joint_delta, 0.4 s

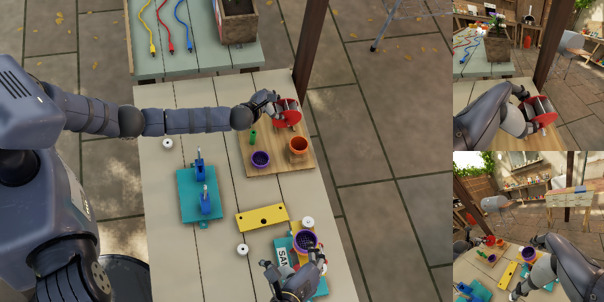R joints 17 80 -28 116 -84 26 -140, 500 -262 303, 7 76 -64, 100 -9 0, 96, tips 15 -12 123, 21 106 124, 4 106 125, -13 107 122, -28 104 102. L joints 39 6 -27 53 -28 -56 126, 756 226 102, 68 -19 -71, -26 -97 0, 43, tips 14 -18 124, 24 -76 125, 6 -76 125, -10 -41 57, -21 -40 52. Torso joints 791. Base. Camera 189 -553 1403, 23 46 -86, 91 -41 2

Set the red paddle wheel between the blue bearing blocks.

R500503500503499499503500 L504514496654544371428485t502479496i499510499m500509497r499497499l500498498 B500500500
